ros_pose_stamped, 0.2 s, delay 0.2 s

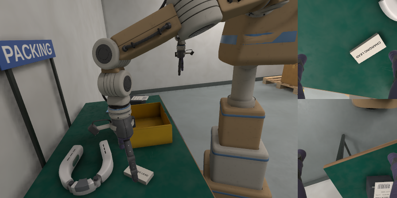R 347 -288 227, 1 0 -100, 1 100 0, 126, tips 0 -74 146, 0 74 147. L 395 542 137, 0 0 -100, 64 -76 0, 126, tips 0 75 146, 0 -74 147. Base. Camera 185 897 475, 31 -88 -35, -95 -31 -8
right_pose: {position: {x: 0.3467, y: -0.2876, z: 0.2269}, orientation: {x: 0.004, y: 1.000, z: -0.002, w: 0.007}}
right_gripper: {position: 0.1261}
right_thumb: {thumb_x: 0.0000, thumb_y: -0.0745, thumb_z: 0.1461}
right_index: {index_x: 0.0000, index_y: 0.0738, index_z: 0.1467}
left_pose: {position: {x: 0.3949, y: 0.5423, z: 0.1367}, orientation: {x: -0.939, y: -0.343, z: 0.001, w: 0.001}}
left_gripper: {position: 0.1261}
left_thumb: {thumb_x: 0.0000, thumb_y: 0.0746, thumb_z: 0.1460}
left_index: {index_x: 0.0000, index_y: -0.0741, index_z: 0.1465}
base: {forward: 0.0000, left: 0.0000, turn_left: 0.000}

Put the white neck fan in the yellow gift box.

right_pose: {position: {x: 0.3474, y: -0.2880, z: 0.2265}, orientation: {x: 0.004, y: 1.000, z: -0.001, w: 0.006}}
right_thumb: {thumb_x: 0.0000, thumb_y: -0.0744, thumb_z: 0.1461}
right_index: {index_x: 0.0000, index_y: 0.0736, index_z: 0.1468}
left_pose: {position: {x: 0.3962, y: 0.5420, z: 0.1367}, orientation: {x: -0.939, y: -0.343, z: 0.001, w: 0.001}}
base: {forward: 0.0371, left: 0.0755, turn_left: -0.076}
